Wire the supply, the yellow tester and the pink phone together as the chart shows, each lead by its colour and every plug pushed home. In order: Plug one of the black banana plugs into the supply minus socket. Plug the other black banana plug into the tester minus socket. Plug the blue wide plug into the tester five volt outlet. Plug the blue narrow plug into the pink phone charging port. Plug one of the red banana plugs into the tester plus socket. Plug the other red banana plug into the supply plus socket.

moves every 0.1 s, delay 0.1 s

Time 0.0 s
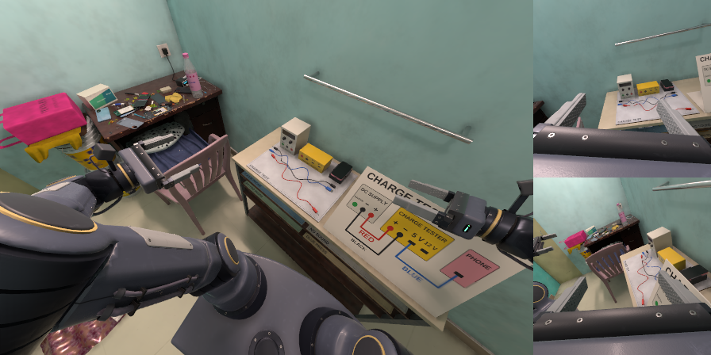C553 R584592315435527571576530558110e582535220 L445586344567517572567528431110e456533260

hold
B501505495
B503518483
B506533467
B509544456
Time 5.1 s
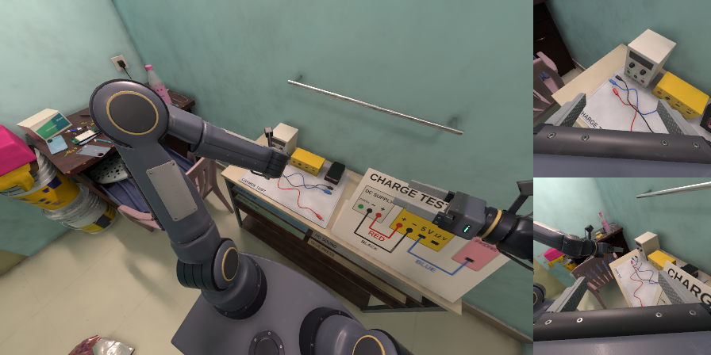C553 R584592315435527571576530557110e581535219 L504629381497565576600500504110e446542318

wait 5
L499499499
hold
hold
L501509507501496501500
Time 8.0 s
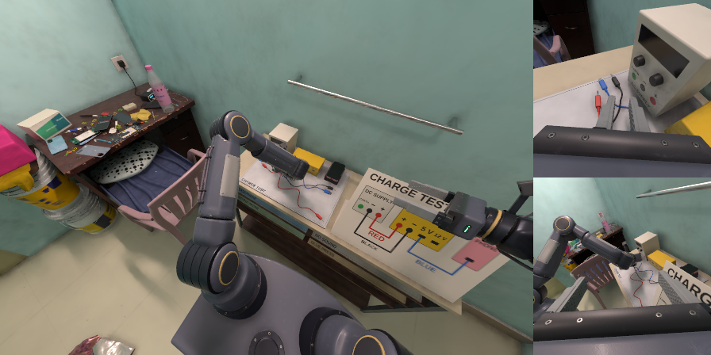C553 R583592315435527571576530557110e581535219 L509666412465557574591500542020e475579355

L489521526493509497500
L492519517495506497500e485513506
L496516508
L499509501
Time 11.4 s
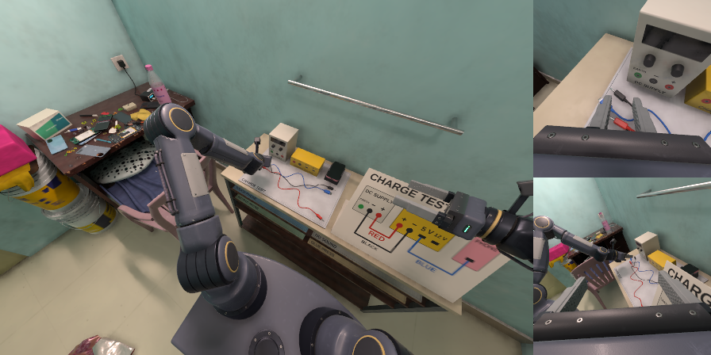C553 R584592315435527571576530558110e582535219 L496665414521563575596500473032e442568345

L498497498500508500500
hold
hold
hold
hold
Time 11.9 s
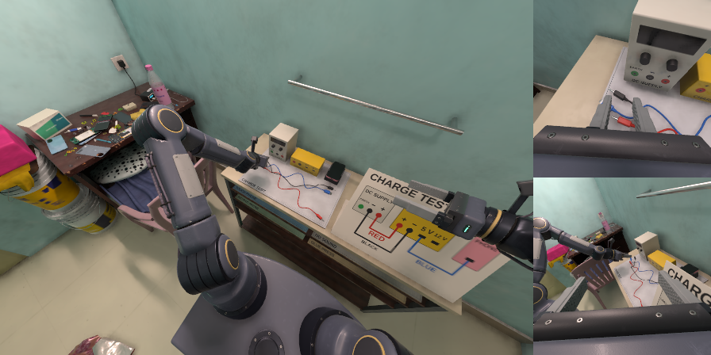C553 R584592315435527571576530557110e582535219 L496664413528563572593500464032e436568343

hold
L501499500
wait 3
L499499499500500500504
hold
hold
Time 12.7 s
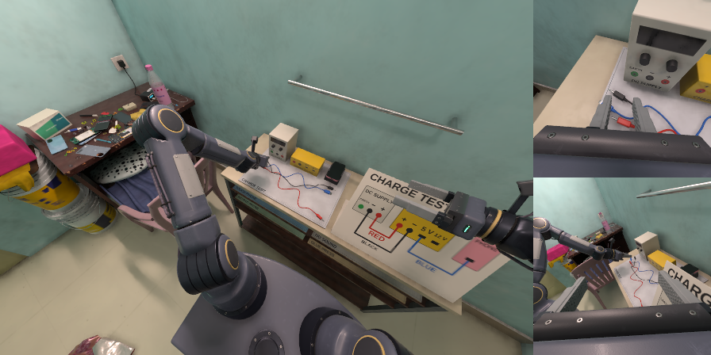C553 R584592315435527571576530557110e581535219 L496664414528563572593500464032e437568343

hold
L500500501500496500500
L500502503500491500500
L500504504500486500500
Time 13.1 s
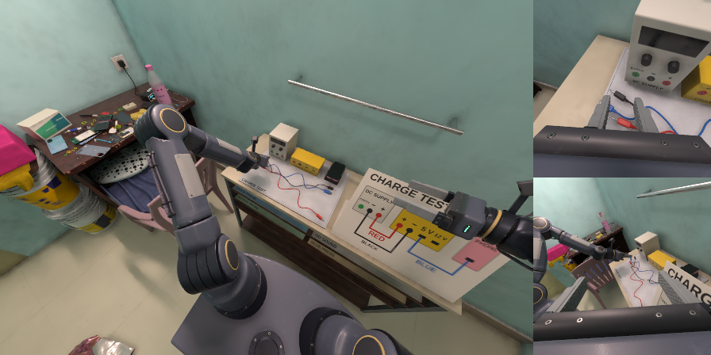C553 R584592315435527571576530557110e582535219 L496664414525563573595500467036e437568343

L500505505500481500500
L500505506500480500500
L500505506501479500500
L499506505501479500500
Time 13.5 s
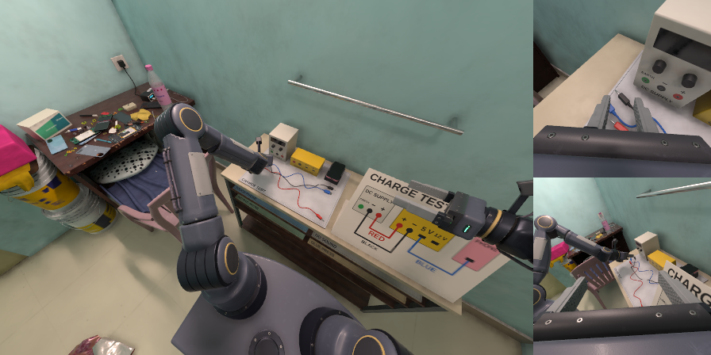C553 R584592315436527571576530557110e581535219 L496667417505563577600499494036e446569348

L500506505500479500500
L500505505500479500500
L500505504500479501500
L500506504500480501500
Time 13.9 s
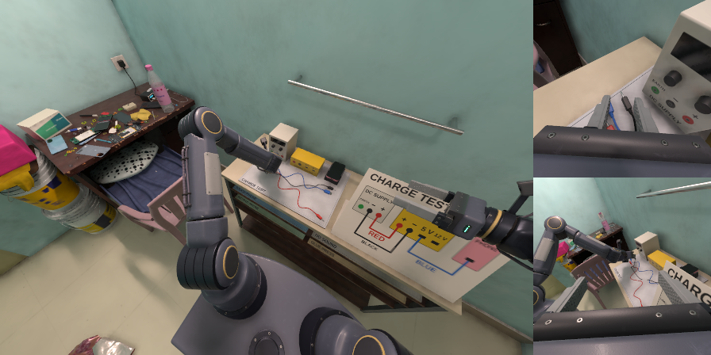C553 R583592315436527571576530557110e581535219 L496669419481563575597500525036e457575353

L500507504500481500500
L500509503500486500500
L500512502500492500500
L499510501500497500464
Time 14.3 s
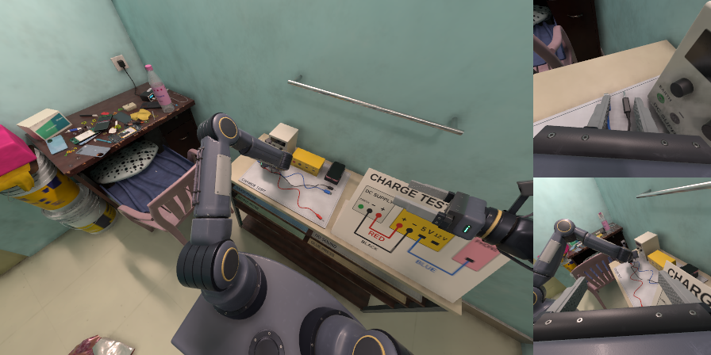C553 R583592315435527571576530557110e581535219 L496673421462563568588500548036e466582357

L499505500
hold
hold
hold
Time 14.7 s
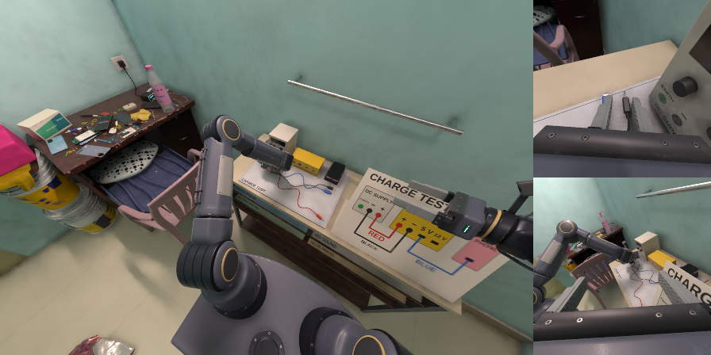C553 R584592315435527571576530557110e581535219 L496674422460562568587501550024e467584358

hold
hold
hold
hold
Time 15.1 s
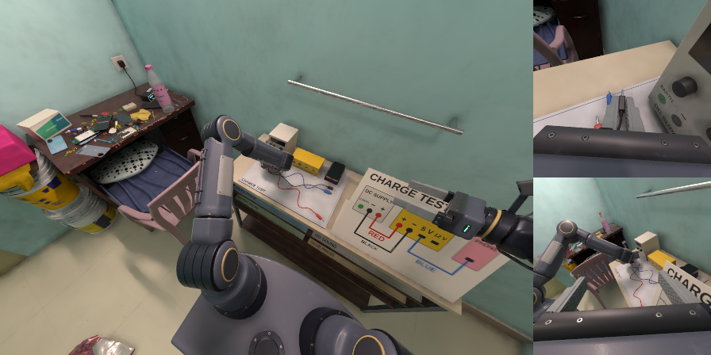C553 R584592315435527571576530557110e581535219 L496674422461562568587500550010e468584358

hold
L498491493499504499500
L499479488499508499500
L502473489500516499500
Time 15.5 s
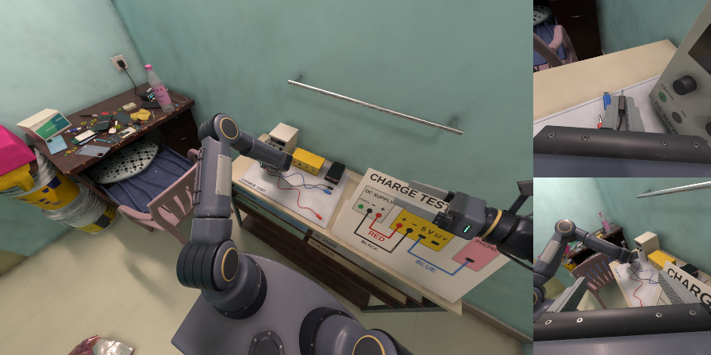C553 R583592315435527571576530557110e581535219 L496672420464563569589500546010e466582357

L507478491500523500500
L509485493500527500500
L510488493500529500500e472484486
L510491493500529500500e471488487
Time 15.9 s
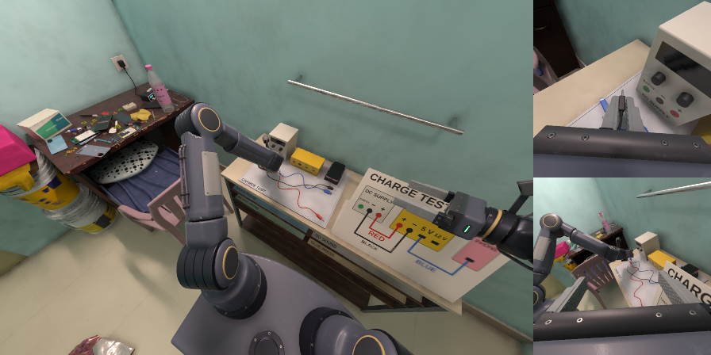C553 R583592315435527571576530558110e581535219 L499664417490563577599500513010e457571351

L510492492500529500500
L511495491500528500500
L511498492500527500500
L511505497500525499500
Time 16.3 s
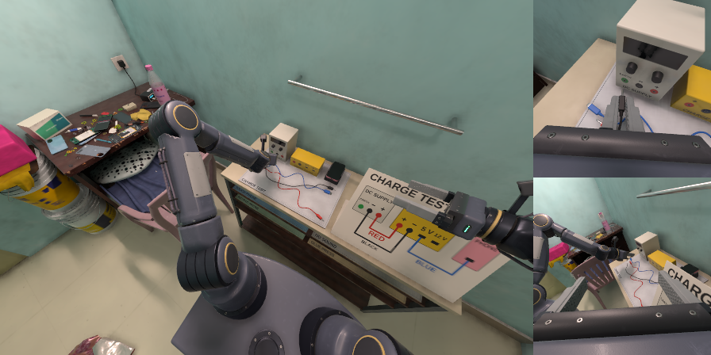C553 R584592315435527571576530558110e581535219 L504661413522563575596500471010e445566345

L511511502500522499500
L511513508500515500500
L510510511500507500500
L507505508
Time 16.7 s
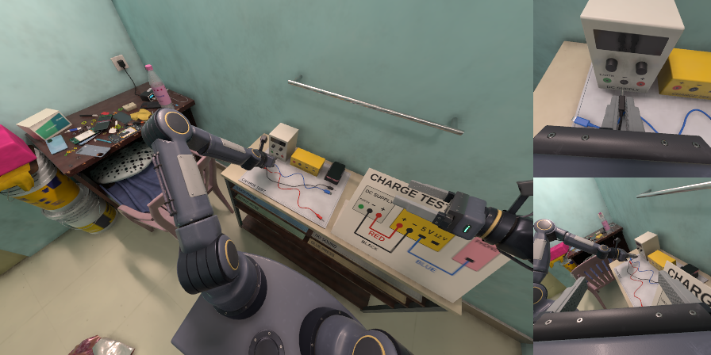C553 R584592315435527571576530557110e582535219 L509666415542563565584500446010e438572346

hold
hold
hold
L501499501
L502498503
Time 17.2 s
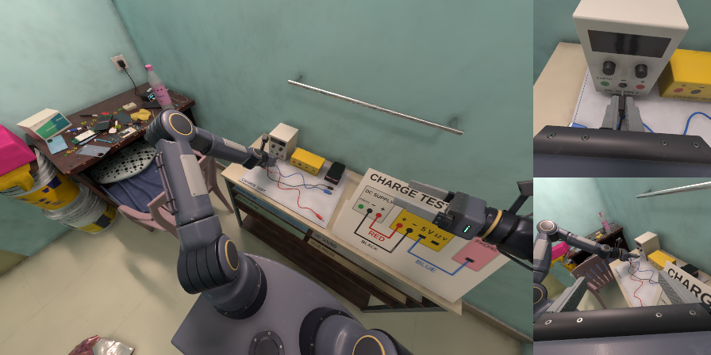C553 R584592315435527571576530557110e581535219 L510667417542563565584500445010e439574348

L503499504
L502499504
L503499504
L504499505
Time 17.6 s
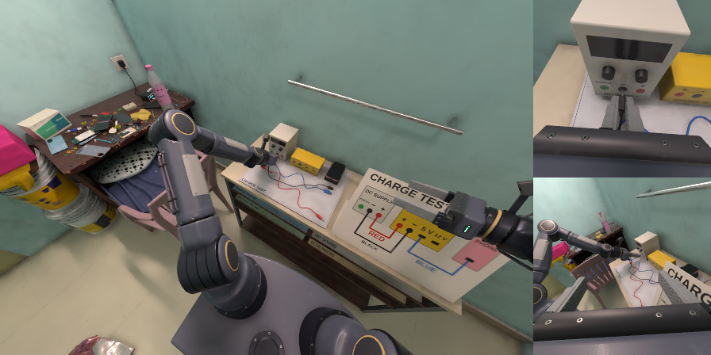C553 R584592315435527571576530557110e581535219 L511667418542563565584500446010e440574349

L504499506
L504499506
L504499507
L505499508
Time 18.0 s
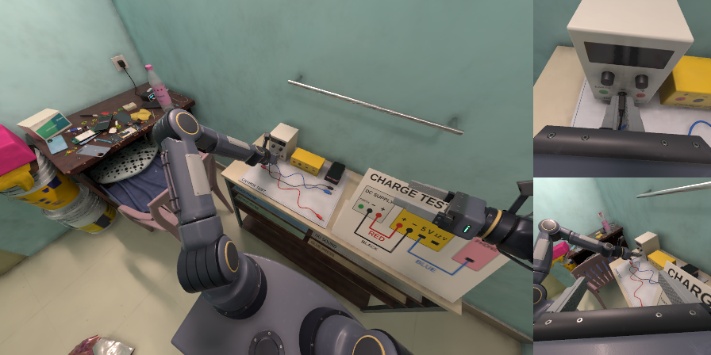C553 R584592315435527571576530557110e582535219 L512667420542564565584500446010e443574349

hold
hold
L500499501
L498499498
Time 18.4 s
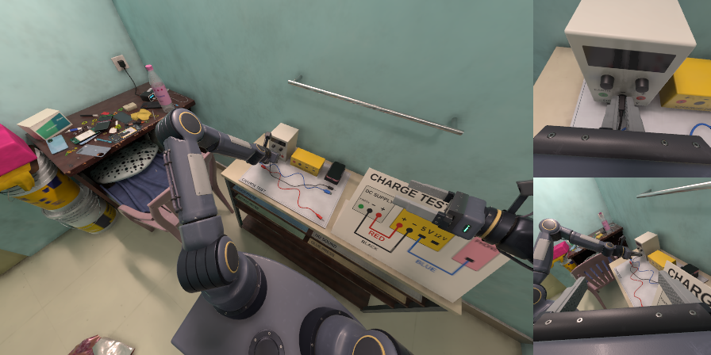C553 R584592315435527571576530557110e582535220 L513667422542564564584500445010e444574350

L498499497
hold
L499498497500501500500
hold
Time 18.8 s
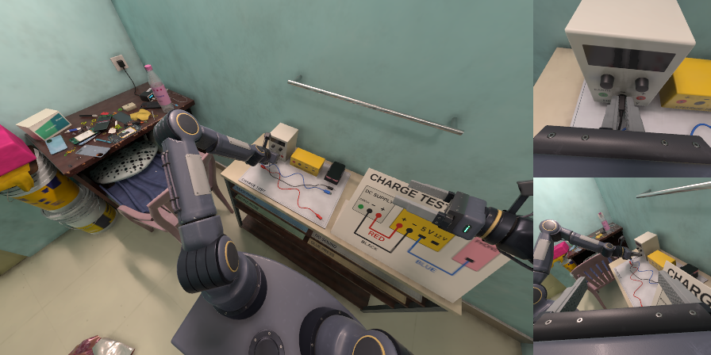C553 R584592315435527571576530557110e581535219 L512667421542563565584500446010e442575349

hold
L499498497500500500514
L499498497500500500513
hold
hold
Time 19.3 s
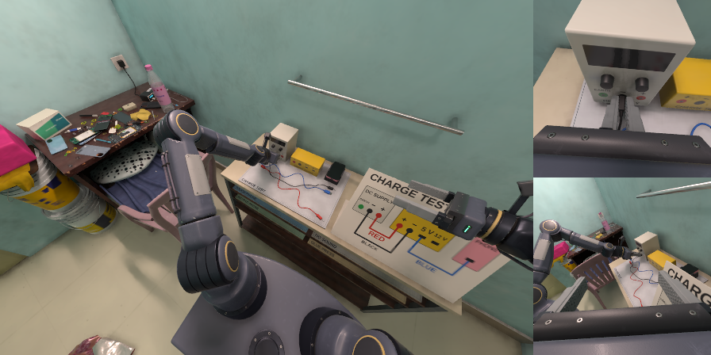C553 R583592315435527571576530557110e581535219 L513667421543563565584500445013e442575349

L499499499
hold
L499498499
L497486494
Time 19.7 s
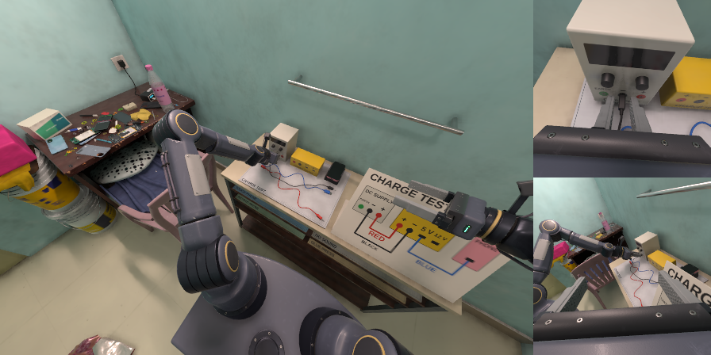C553 R584592315435527571576530557110e581535219 L512667421543563565583500445023e442575349

L498476488500502500500
L511480479500512502500
L527491474499522503500
L535497472499527504500
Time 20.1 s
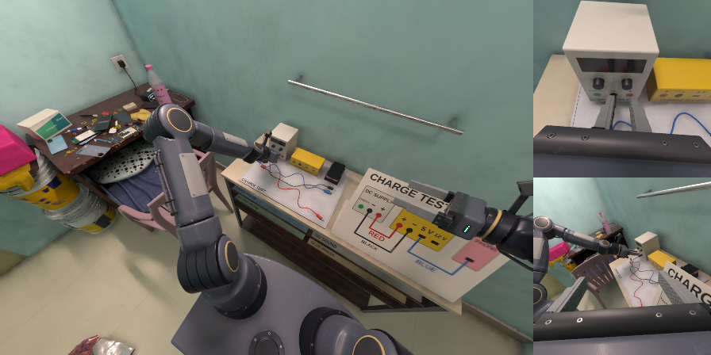C553 R584592315435527571576530558110e581535219 L515660414549564559576501435023e441569345

L536498472499528504500
L536500472499528504500
L535501474499528504500
L536502474499528504500
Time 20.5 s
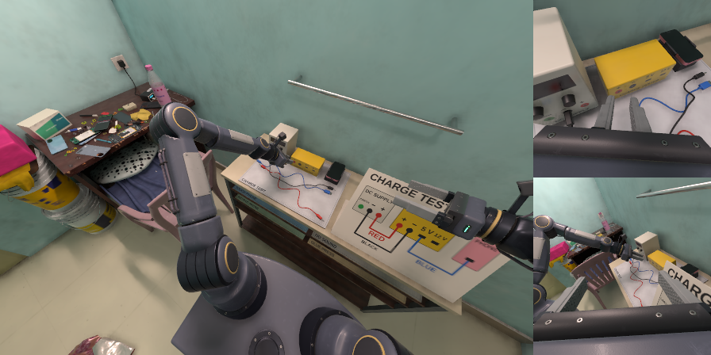C553 R584592315435527571576530557110e581535219 L531659402565568534543504410023e444568346

L537502474499528504493
L536502475499527504500e522514513
L536503476499528504500e525517514
L535504478499527503500
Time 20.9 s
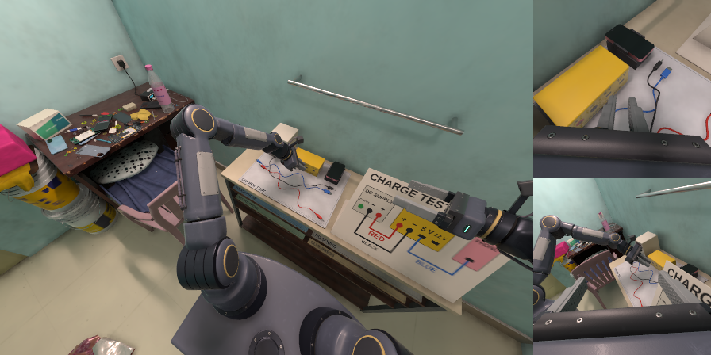C553 R584592315436527571576530557110e581535219 L547661392568573504502504400016e453572351

L536504478499527503500
L536505478499528504500
L535505480499527504500
L527504484499521503500
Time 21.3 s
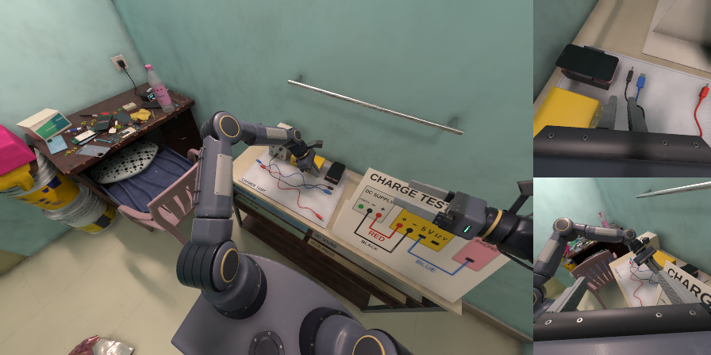C553 R583592315436527571576530557110e581535219 L562663383560576476461501408016e468580356

L518502488500514502500
L509500493500508501500
hold
hold
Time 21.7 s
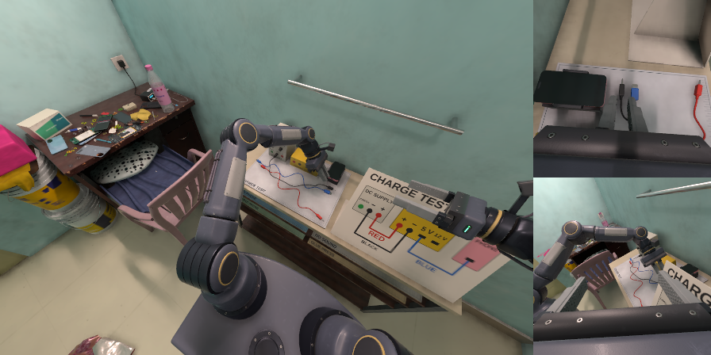C553 R583592315435527571576530557110e581535219 L569664379552578465444499417016e480586357

hold
L506507496
L512515491
L516520489501499500500
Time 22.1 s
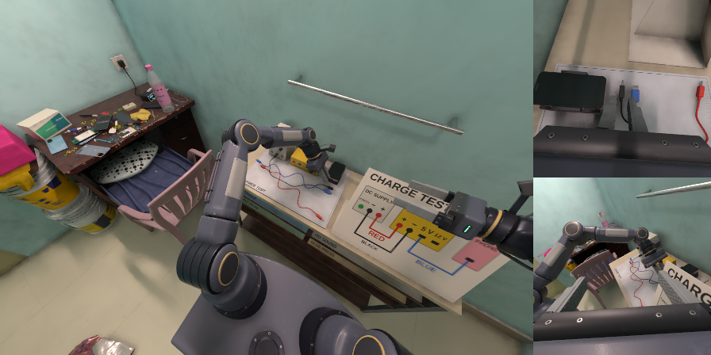C553 R583592315435527571576530557110e581535219 L571666377552578465445499417016e481587358

L514520490
L509519493
L503514497
L500506499500500499500
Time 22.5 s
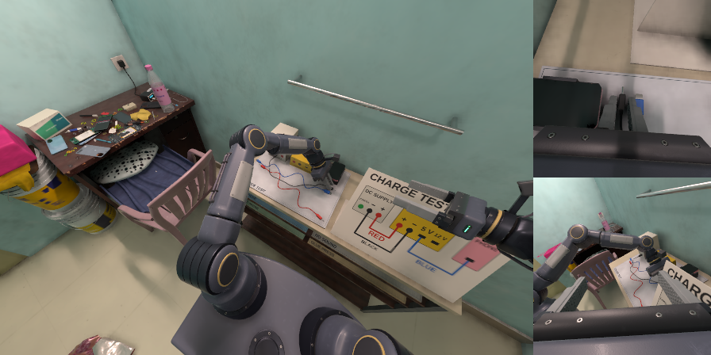C553 R583592315435527571576530557110e581535219 L576675374552578466445500416016e486592358

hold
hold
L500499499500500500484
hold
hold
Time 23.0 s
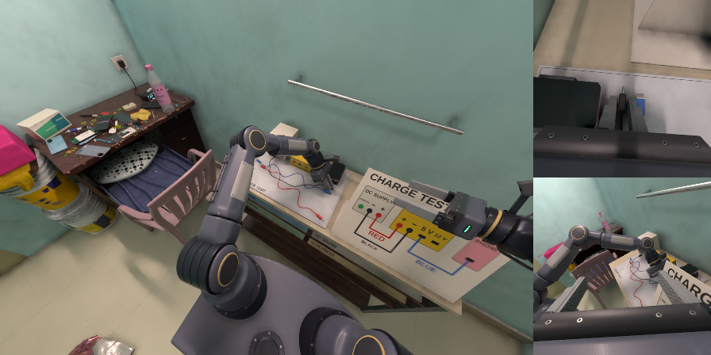C553 R583592315435527571576530557110e581535219 L576676374553578465445500416016e486593358

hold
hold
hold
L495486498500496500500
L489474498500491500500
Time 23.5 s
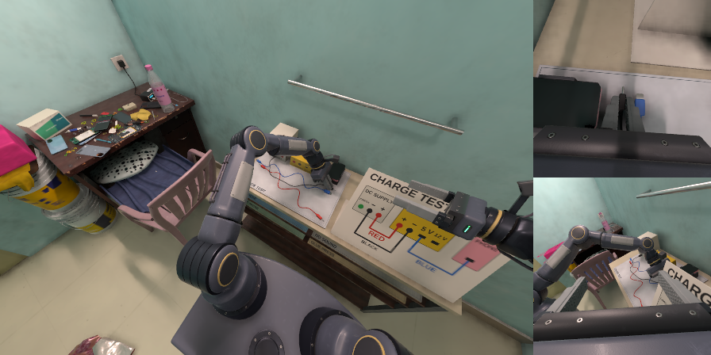C553 R583592315435527571576530557110e581535219 L576676374553578466446500416010e486593358

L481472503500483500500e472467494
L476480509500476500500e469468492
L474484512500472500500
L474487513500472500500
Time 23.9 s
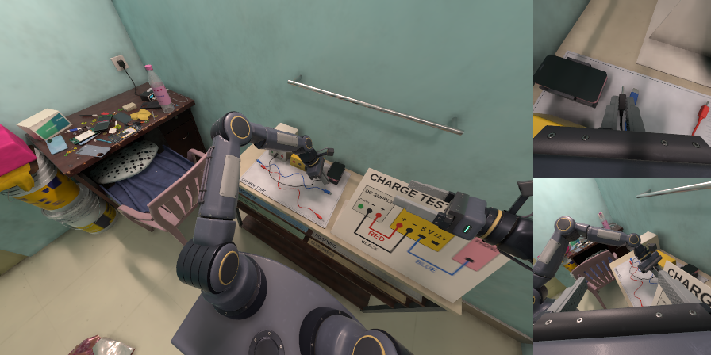C553 R583592315435527571576530558110e581535219 L568665376561578483472500404011e476580355

L473490514500472500500
L472492514500472500500
L472494513500472500500
L471495513500472500500
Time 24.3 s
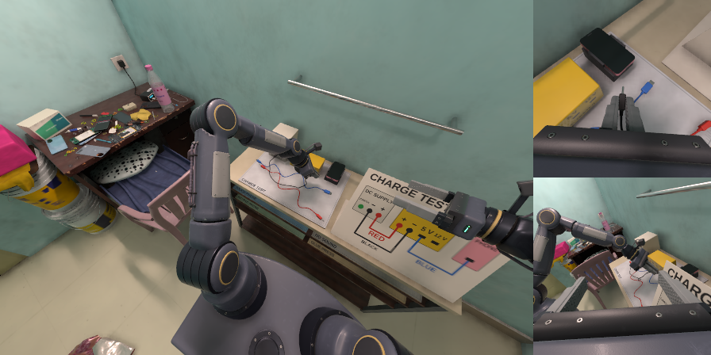C553 R583592315435527571576530558110e581535219 L556661383563577509515500401010e468567348

L471498513501472501500
L470500514501471501500
L470502514500471500500
L471504513500472500500
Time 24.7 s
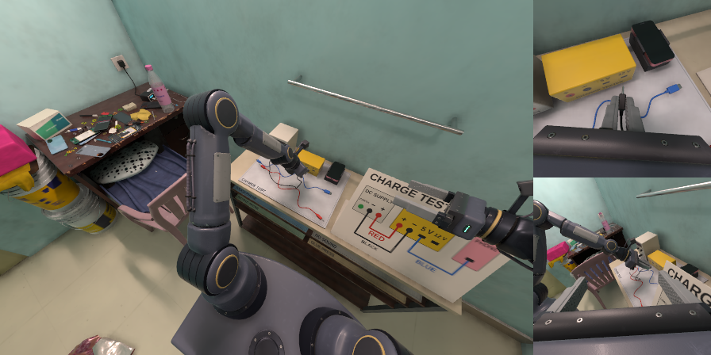C553 R583592315435527571576530558110e581535219 L544661389553578535555500417010e471556340

L478510513500475501500
L487514515501478501500
L499515515501485501500
L506512514500491500500
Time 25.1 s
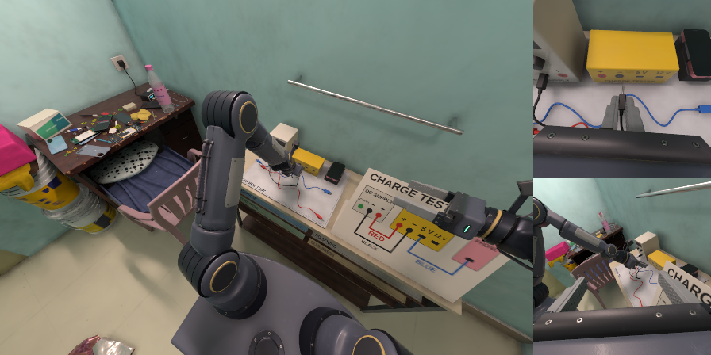C553 R583592315435527571576530557110e581535219 L536666395537578551581500441010e482554336

L505506508
hold
L500499500
hold
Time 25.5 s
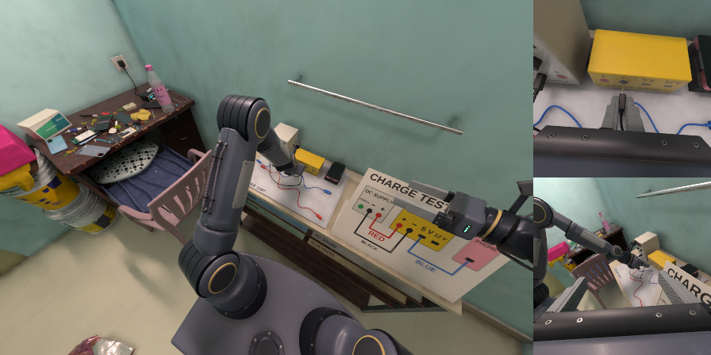C553 R583592315435527571576530557110e581535219 L538668398534578553584500445010e488557336

hold
L501499501
L501499502
L502500503
